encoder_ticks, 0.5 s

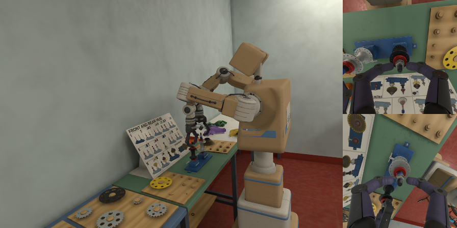R joints 120 -7 -127 85 -51 32 -17, 403 -57 971, 0 0 -100, -93 -36 0, 25, tips 0 -21 130, 0 21 130. L joints 108 -1 -112 83 -70 19 80, 404 73 950, 1 0 -100, 7 100 0, 25, tips 0 21 130, 0 -20 131. Torso joints 519. Base. Camera -199 1174 1426, 54 -81 -20, -84 -53 -11
3416,1964,603,3014,1466,2414,1855,25,0,-21,130,0,21,130,3279,2038,774,2991,1250,2265,2956,25,0,21,130,0,-20,131,519,0,0,2048

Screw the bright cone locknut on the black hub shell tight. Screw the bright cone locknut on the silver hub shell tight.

3431,1956,585,3019,1492,2423,1150,15,0,-16,130,0,16,130,3277,2040,780,2983,1244,2269,3667,14,0,16,130,0,-14,131,518,0,0,2048
